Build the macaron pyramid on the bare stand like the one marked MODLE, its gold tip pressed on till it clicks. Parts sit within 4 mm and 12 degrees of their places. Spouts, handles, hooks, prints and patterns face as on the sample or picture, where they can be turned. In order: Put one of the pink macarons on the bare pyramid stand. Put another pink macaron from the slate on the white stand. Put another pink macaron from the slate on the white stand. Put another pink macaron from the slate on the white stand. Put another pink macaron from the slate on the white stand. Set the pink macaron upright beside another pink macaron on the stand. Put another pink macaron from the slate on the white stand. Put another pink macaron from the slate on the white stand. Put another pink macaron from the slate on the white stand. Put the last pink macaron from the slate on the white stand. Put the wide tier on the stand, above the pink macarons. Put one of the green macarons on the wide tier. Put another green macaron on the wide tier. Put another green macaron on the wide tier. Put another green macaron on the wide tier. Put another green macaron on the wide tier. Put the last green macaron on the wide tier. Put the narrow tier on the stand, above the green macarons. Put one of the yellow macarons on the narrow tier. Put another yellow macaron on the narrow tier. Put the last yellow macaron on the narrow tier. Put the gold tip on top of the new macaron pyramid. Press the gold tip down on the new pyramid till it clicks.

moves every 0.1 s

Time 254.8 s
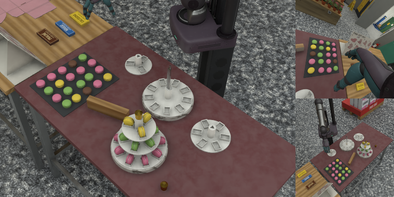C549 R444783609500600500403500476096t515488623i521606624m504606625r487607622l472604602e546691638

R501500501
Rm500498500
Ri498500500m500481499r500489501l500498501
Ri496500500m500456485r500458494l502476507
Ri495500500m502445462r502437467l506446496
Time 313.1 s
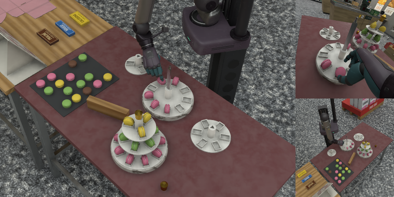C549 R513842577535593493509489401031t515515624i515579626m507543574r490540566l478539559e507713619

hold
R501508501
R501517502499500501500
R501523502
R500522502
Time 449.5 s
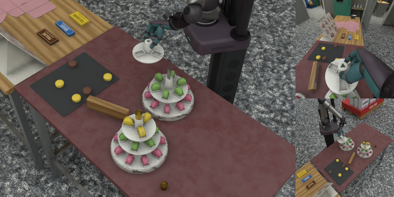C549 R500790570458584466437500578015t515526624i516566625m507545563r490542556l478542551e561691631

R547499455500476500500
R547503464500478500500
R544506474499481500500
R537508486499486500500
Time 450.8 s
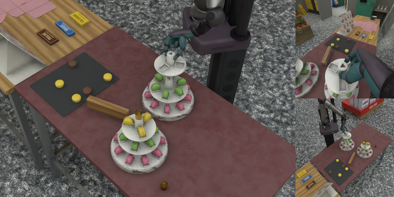C549 R521793557470584455417500556015t516526624i516566625m507545563r490543556l478542551e562691630

R501505501500503501500
R500506501
R500506502
R500506502
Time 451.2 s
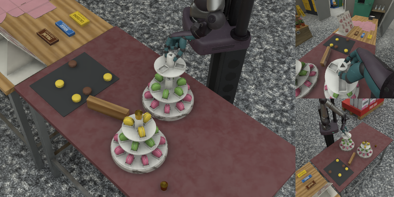C549 R522795557468584456419499558015t516526624i516566625m507545563r490543556l478542551e562691627

R500506501
R500506501
R500506501
R500506501
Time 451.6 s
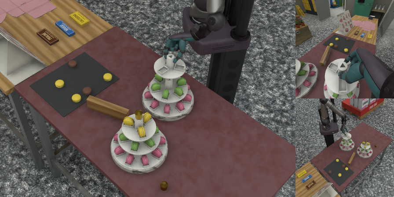C549 R521797557468584456419499558015t516526624i516566625m507545563r490543556l478542551e561691625

R500506501
R500506501
R500506501
R500506502
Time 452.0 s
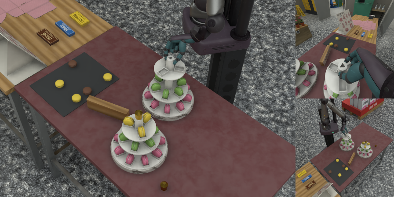C549 R521799557468584456419499558015t516526624i516566625m507545563r490543556l478542551e561692623

hold
hold
hold
hold
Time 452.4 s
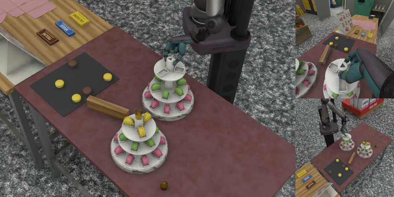C549 R521801557468584456419499558015t516526624i516566625m507545563r490543556l478542551e561692622

R500508501
R500516501
R500525501500501499500e501506473
R500529501
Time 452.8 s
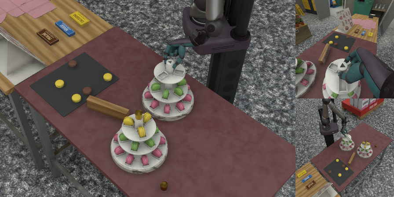C549 R521806557468584456419500559015t516526624i516566625m507545563r490543556l478542551e561693618

R501528501
R501524501
R500515501
hold
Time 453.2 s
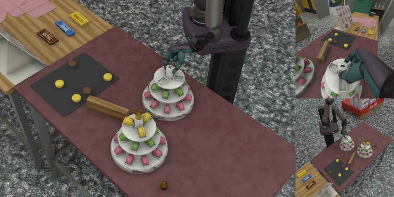C549 R521813557468584457419500559015t516526624i516566625m507545563r490543556l478542551e561695609

R500502501
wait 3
Rt502519495i502482495
Rt501506499i501494499
R500498501t500499500i500501500
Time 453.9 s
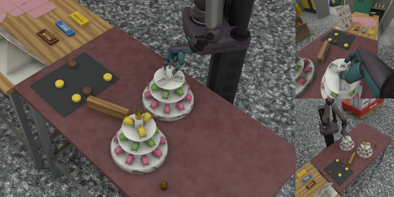C549 R521814557468584456419500559016t516525624i515567626m507545563r490543556l478542551e561695608

R500497501t500497500i500503500
Rt500495500i500504500
R500496501t500490500i500510500m500499505r500498503l500498504
R498492497501500501500t500493500i500508500m500499506r500497504l500499503
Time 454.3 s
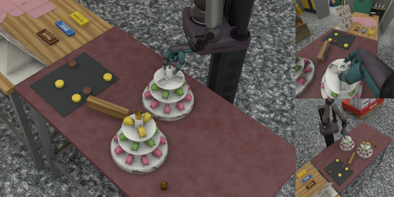C549 R521813557468584457419500559024t515519625i515573626m507545564r490542557l478541552e561695609

R493487492502500503500m499500506r500498506l501498506
R482483485506499508500m499500506l500500503
R470482481510499512500m500499505r500500502l500500503
R455484479513499517500m500499504r500500502l500500502
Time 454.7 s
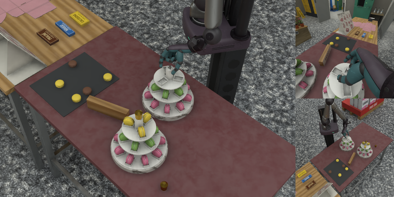C549 R517808553463584461419491558031t515515625i515578626m506544572r490540563l478540557e561695607

R445488480515499519500m500500502r500500502
R436491483514499519500r500500502
R431494486513498517500r500500502l501500501
R427496491511498515500
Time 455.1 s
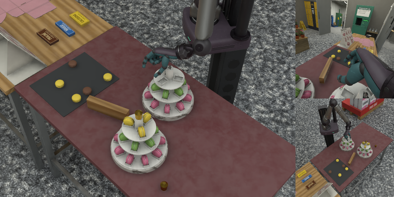C549 R498805547447580473423467554031t515515625i515578626m506544574r490540565l478540558e557701595

R425499494509498512500l500499501e481520469
R424501498506499508500l500499501e479519474
R424503500504499505500
R424506504501499501500
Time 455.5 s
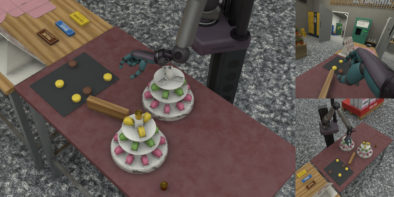C549 R473805544439576479426454549031t515515625i515578626m506544574r490540566l479539560e551707586

R424508507498498497500
R424512510495498493500
R425515512493498489500
R427520515491499486500
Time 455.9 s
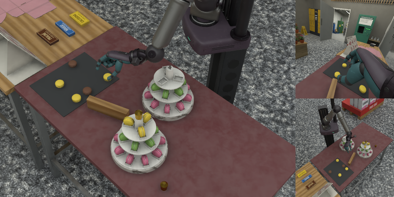C549 R449809545444579476423460549031t515515625i515578626m506544574r490540566l479539560e539711584

R429525518489499483500
R434533521488498482500
R440541523487498481500
R451551523488498482500e449530510
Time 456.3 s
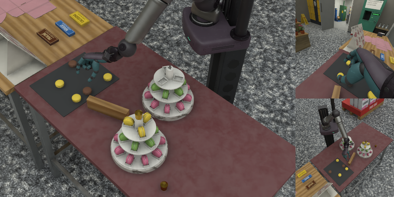C549 R428819550460585466416481552031t515515625i515578626m506544574r490540566l479539560e523717587

R462559522489499484500
R476564519492499489500
R486565515494500493500
R494558511
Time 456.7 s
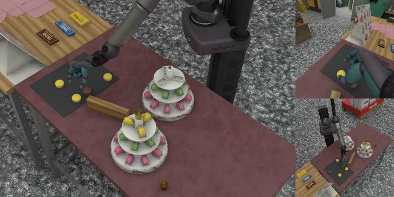C549 R418839555473587458414498552031t515515625i515578626m506544574r490540566l479539560e509729587

R498547506
R500529504
hold
R501505502
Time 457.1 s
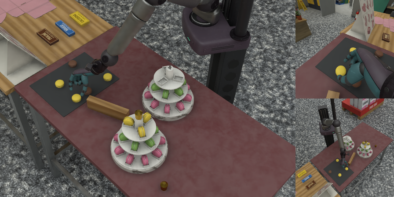C549 R417851557474587457415500552031t515515625i515578626m506544574r490540566l479539560e505737585

hold
hold
hold
R501508501
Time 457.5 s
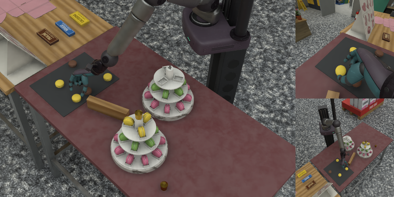C549 R417851557474586457415500552031t515515625i515578626m506544574r490540566l479539560e504737585

R501516502
R501522502
R500521501500499500500
R500514501
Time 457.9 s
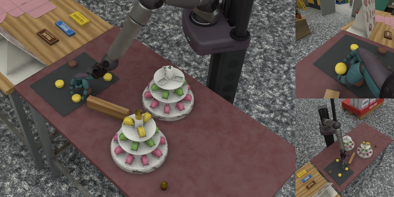C549 R417858557474587457414500552031t515515625i515578626m506544574r490540566l479539560e502741585

R501508501
R501502502500500500500
hold
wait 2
Rt500505500i500495500
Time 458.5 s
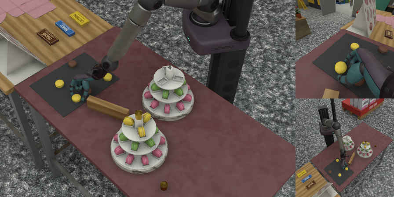C549 R417859557474587457414500551031t515515625i515578626m506544574r490540566l479539560e501742585

R500499502
Rt500505500i500495500
Rt500505500i500494500
R500498501i500494500
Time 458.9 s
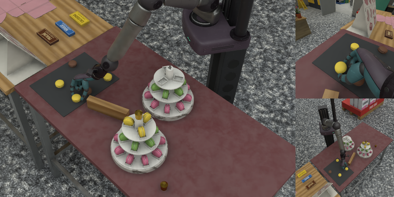C549 R417859557474587457414500551023t516520625i515573626m506544574r490540566l479539560e501742585

R501496501t500501499i500497499
R501487500t500506498i501494498m500500499r500500499l500500499
R502476500t500511498i501490498m500500497r500500497l501500497
R503460500501499500500t501513498i501488498
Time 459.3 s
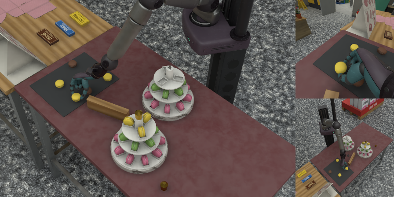C549 R417856557474587457414500551021t515521624i515571625m506544573r490540565l479539559e502740585

R506447500502498501500m500500497r500500497l501501497
R512438499507495502500t501513498i501487497m500500497r500500497l501500497
R519436498511491503500m500500497r500500497l500500498
R526442496515488503500m500500497r500500497l500500498
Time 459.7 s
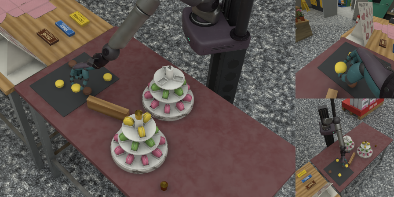C549 R419838556475589461412495547021t515522624i515571625m506544569r490540561l479539555e512728586

R531451496518486504500
R535461495520486504500m500500497r500501497l500501498
R537468494520485504500
R539474493521485503500m500500497l500501498
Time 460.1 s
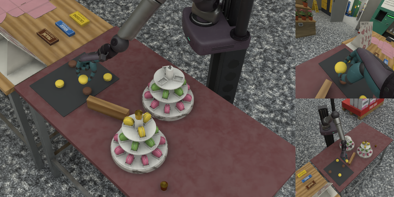C549 R430825555475594476407483531021t515522624i514571625m506544566r490541558l479540553e522716589

R540478494521486502500
R541481493521486502500m500501498r499501499l500501499
R542484493521486501500
R543487493521487501500
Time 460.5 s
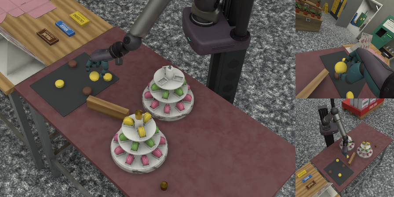C549 R442818554474596494404475511021t515522624i514571625m506545563r490541557l478541551e531710591

R543488493522487500500r500502499
R544490493522487500500
R544491493522487499500e520491501
R544493493522487498500e519492500
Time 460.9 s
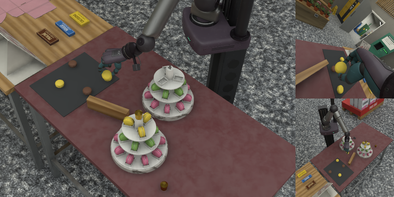C549 R456815552473595514404474491021t515522624i514571625m506545563r490543556l478541551e537706593

R544494493522487498500
R543495493522488497500
R543496493522488497500
R542497493522488496500
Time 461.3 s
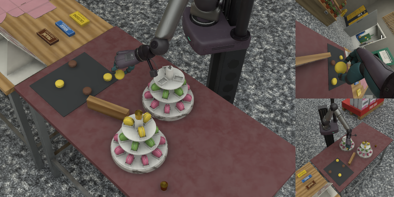C549 R470813551471590533406480472021t515522624i514570625m506545563r490543556l478541551e542704593

R543497493522487496500
R542498494522487495500
R541498494521488495500
R540499494521488494500
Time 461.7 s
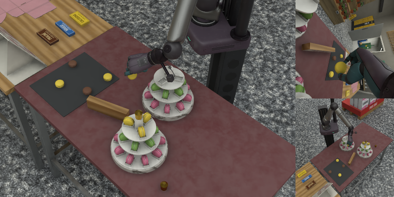C549 R483812550469581549411493456021t515522624i514570625m506545563r490543556l478541551e545704593

R539500494521488494500
R538501495521488493500
R537501495521488493500e507505490
R536501495521488493500
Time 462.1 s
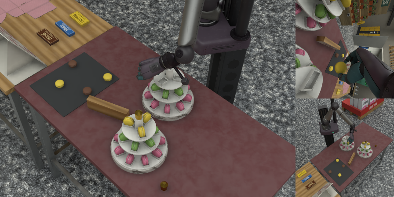C549 R495812548466570563418510444021t515522624i514571625m506545563r490543556l478541551e547705591

R535501495521487493500
R533502496521487492500
R531502496521487492500
R530502497520488491500
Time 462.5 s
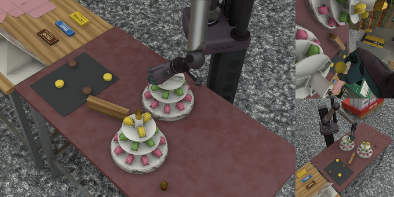C549 R505812547461557573428530438021t515522624i514571625m506545563r490543556l478541551e549707587

R527502497519488491500
R523502498517490492500
R518501498513492494500t499513497
R512501500509495496500
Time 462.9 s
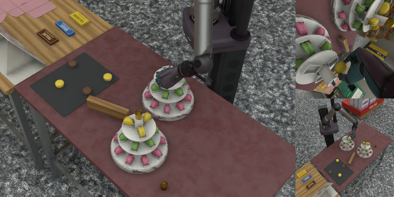C549 R513813546456545578438548438021t515522624i514571625m506545563r490543556l478541551e549709584

hold
hold
Rt501512497
hold
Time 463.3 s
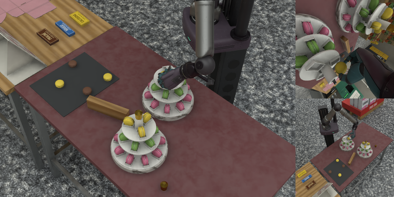C549 R514813546455542579441552438021t514522624i514571625m506545563r490543556l478541551e549709583

hold
R500504501498502499500
R499509501498503499500t502513498
R499513501498503499500
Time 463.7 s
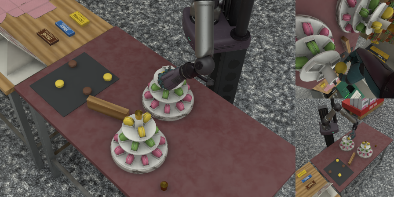C549 R514814546457544579440551439021t514522624i514570625m506545563r490543556l478541551e548710583

R499514501
R500510501
hold
hold
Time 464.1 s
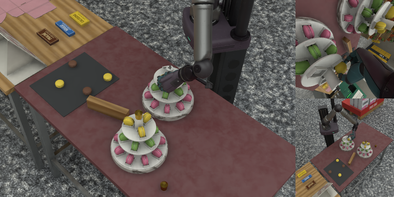C549 R514818546458544579439551439021t515522624i514570625m506545563r490543556l478541551e547711581

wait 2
Rt500506499i501494499
Rt499500500i500499500
R500498501t500498500i500502500
R500496500t500496500i500504500
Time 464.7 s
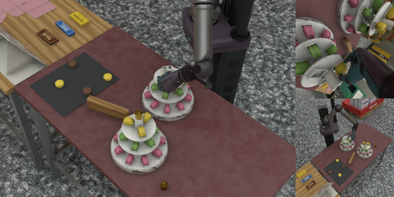C549 R514818546458545579439551439023t514520624i514572626m506545563r490543556l478541551e547712581

R496492496t500494500i500507500m500499503r500499502l500499502e503499501
R490488491498500501500t501494500m500500506r500497503l500499504
R477484485495499504500t501497500i501503500m500500506r500499505l500499503
R465482481491497507500t501500500i501500500m500500506r500499503l501499505
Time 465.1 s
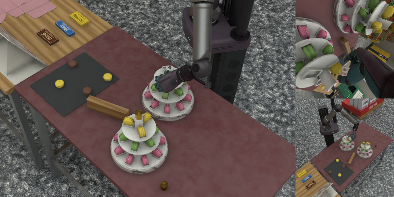C549 R511815543457545578439549438032t515514624i515578626m506544568r490541559l478540554e548711582

R452482483487495511500t500501500m500499505r500500502l501499504
R443483487483494513500t500501500m500499504r500500502l501499504
R437487496481493514500r500500502
R434490505480492514500r500500502e497490514
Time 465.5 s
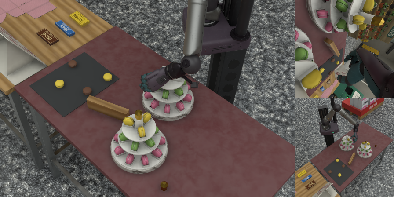C549 R494810537448552568438531428030t515515624i515578626m506543574r490541562l479539559e546709585

R433494516480491513500r500500502
R434497525481490511500r500500502
R437501535483489508500r500500502
R441505543485489505500
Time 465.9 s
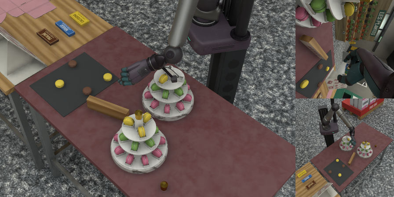C549 R472809542435557550443507418030t515515624i515578626m506543574r490541565l479539559e544706590

R448511552489489502500
R455517557492490500500
R464523562495490498500
R472528563497491497500
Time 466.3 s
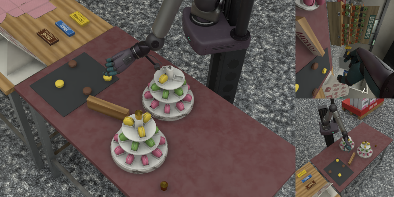C549 R455813557429560536452497412030t515515624i515578626m506543574r490541565l479539559e536705596

R481535563499491497500
R490541560500492497500
R498548555501493497500
R504553548501494497500
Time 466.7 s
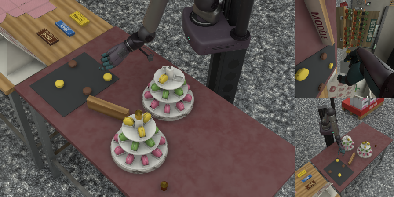C549 R449826576428563530460498408030t515515624i515578626m506543574r490541565l479539559e521708602

R508558539e447538504
R509559530500497498500e449545498
R508553519e457544494
R506543511
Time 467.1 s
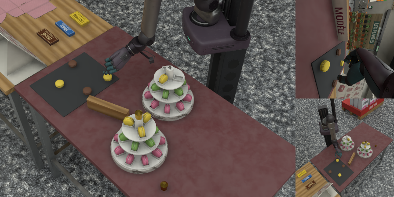C549 R451844587429564528464500407030t515515624i515578626m506543574r490541565l479539559e505721602

R504527506500500500500
R502514503
hold
hold
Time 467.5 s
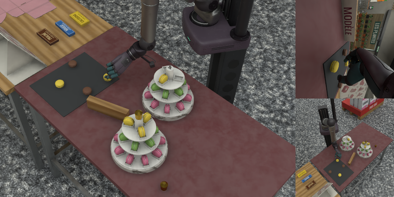C549 R452851588429564528464500407030t515515624i515578626m506543574r490541565l479539559e501728600

hold
hold
R501508501
R501516501
R501522501
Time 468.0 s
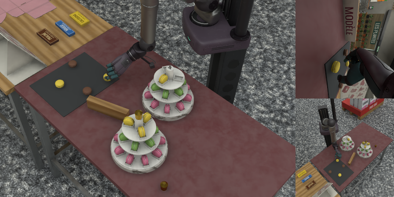C549 R452854588429564528464500407030t515515624i515578626m506543574r490541565l479539559e499730599

R501521501
R501515501
hold
hold
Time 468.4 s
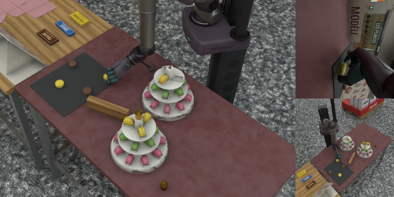C549 R452859588429564528464500407030t515515624i515578626m506543574r490541565l479539559e496735598

hold
hold
Rt500505500i500495500
R500499500
Rt500505500i500495500
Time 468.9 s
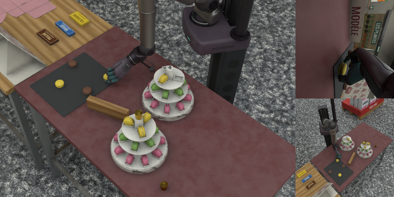C549 R452859588429564528464500407025t515519624i515574626m506543574r490541565l479539559e496736597

Rt500504500i500494500
Rt500504500
R501496501t500501500i500497500
R501487502t500506499i500494499m500500499r500500499l500500499
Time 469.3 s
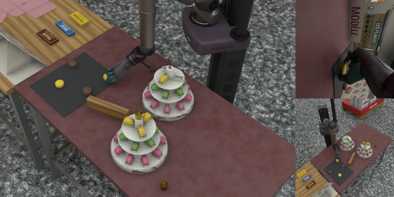C549 R451859588429564528464500407022t515520625i515572626m506543574r490541565l479539559e496735597

R502476502t500510498i501490497m500500497r500500497l501500497
R503460502499499500500t500511498i501489497
R504446501497499499500t501513497i502488497m500500497r500500497l501501497
R508437500492497496500i501488498m500500497r500500497l501500497
